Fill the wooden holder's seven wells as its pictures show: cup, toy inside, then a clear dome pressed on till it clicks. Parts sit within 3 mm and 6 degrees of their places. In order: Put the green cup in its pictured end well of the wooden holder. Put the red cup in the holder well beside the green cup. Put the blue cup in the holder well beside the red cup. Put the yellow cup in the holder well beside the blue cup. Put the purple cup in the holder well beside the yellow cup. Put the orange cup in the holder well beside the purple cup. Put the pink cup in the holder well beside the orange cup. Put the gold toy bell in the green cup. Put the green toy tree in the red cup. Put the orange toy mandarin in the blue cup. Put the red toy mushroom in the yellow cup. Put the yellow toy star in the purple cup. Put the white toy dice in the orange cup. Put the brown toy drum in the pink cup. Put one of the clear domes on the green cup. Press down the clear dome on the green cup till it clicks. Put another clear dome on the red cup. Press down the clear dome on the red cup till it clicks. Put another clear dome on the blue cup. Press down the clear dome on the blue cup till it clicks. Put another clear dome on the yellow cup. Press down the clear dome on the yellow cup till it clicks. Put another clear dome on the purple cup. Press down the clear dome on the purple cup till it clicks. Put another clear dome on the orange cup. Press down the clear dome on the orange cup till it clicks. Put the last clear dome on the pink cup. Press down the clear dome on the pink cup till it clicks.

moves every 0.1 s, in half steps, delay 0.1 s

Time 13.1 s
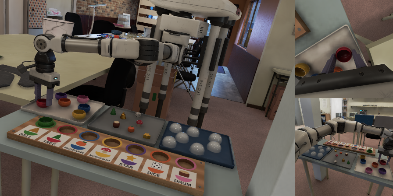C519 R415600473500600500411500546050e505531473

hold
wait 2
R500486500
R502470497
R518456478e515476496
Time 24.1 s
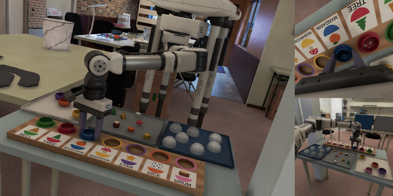C519 R471598422501600500411500546048e550531466

hold
hold
hold
R500486500e497486500
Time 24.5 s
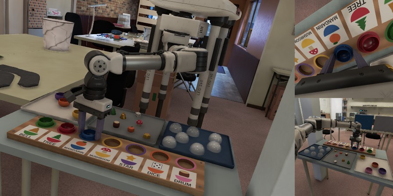C519 R471598422501600500411500546055e550531466

R498470506
R485460531500500500503
R470462560
R459472579e493474503
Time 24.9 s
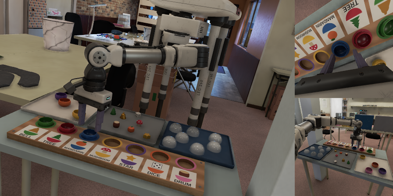C519 R469592427501600500411500546055e550527467

R454486590e489480502
R451498595e483488500
R452504593e478494500
R460508582e477500498
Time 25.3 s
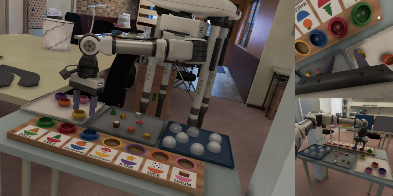C519 R459589447501600500411501546058e548523467

R466514566e477502498
R477516543
R488516524
R496510509
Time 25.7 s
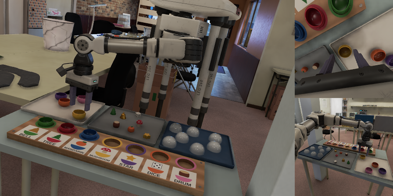C519 R453592459501600500411501546058e543523467

hold
hold
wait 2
R500512500500502500497
R502522501500502500496
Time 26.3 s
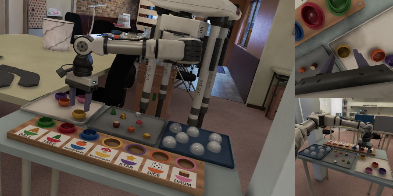C519 R453593460501600500411500546058e543524467

R502526501500500500500
R501524498
R500518500
R500510500
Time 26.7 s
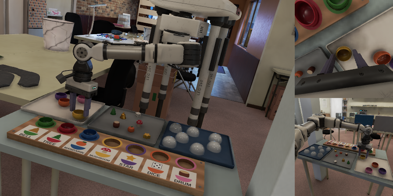C519 R453599460501600501411500546054e543527466

R500504500
hold
R500500500500500500497
R500500500500500500496
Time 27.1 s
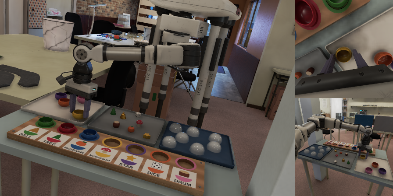C519 R453599460501600500411500546051e543528466

R500500500500500500497
hold
R500500500500500500497
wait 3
R500486500
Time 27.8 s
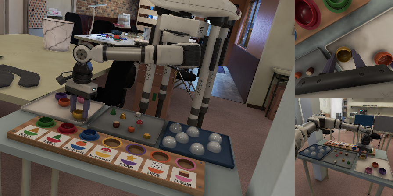C519 R453599460501600500411500546048e543528466

R502472497e505478503
R518456481
R534450462
R549460444
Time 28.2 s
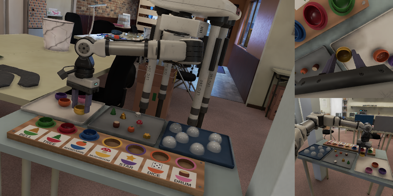C519 R455592457501600500411501546048e544524467

R557476435e547494506
R562490431e544496506
R564496430e541500507
R565498428e537504506
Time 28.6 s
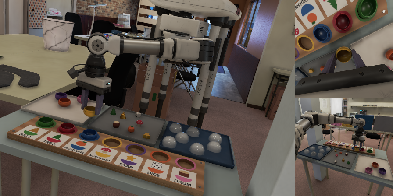C519 R468588443501600501411500546048e554522468

R565500428e533504506
R565504428e528506505
R562510431e524510504
R554516440
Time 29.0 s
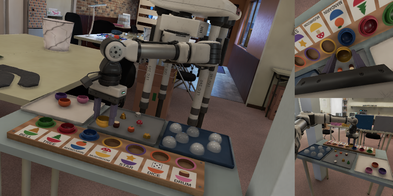C519 R481588427501600501411500546048e561523469

R544518450
R527518468
R512516486
R503510495
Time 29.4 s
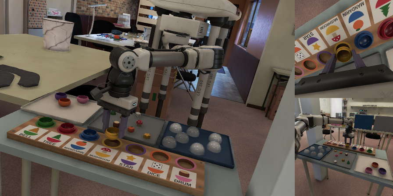C519 R489592418501600501411500546048e564527469

R501504498
hold
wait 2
R500510500
R500520500
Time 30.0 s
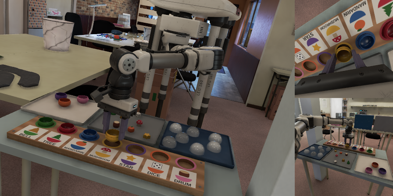C519 R490593417501600501411500546048e564528469

R499524502
R499520502
R500514500
R500508500
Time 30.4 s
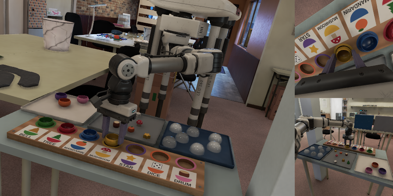C519 R489597418501600501411500546048e564530469

R500504500
hold
hold
R500500500500500500508
hold
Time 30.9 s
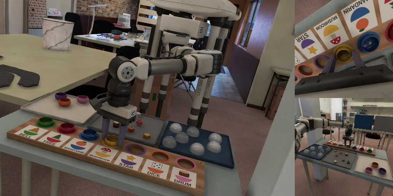C519 R489599418501600501411500546048e564531469

hold
hold
hold
hold
R500484500e500482503
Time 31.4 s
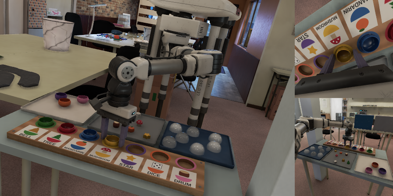C519 R489599418501600501411500546056e564531469

R497470505
R475460529500500500503
R452462554
R438472571
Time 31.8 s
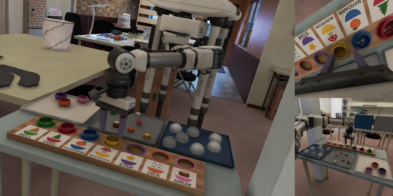C519 R486592422501600500411500546056e564527469

R431486581e473482496
R429496584e469484495
R429500584e463490494
R429500584e459496493
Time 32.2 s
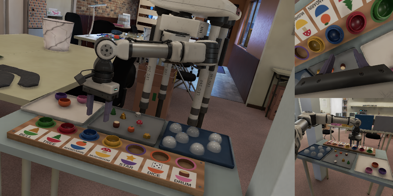C519 R472589439501600500411501546059e558523468

R427500583e453494494
R427500583e447494495
R429500584e442496496
R429500584e438498498
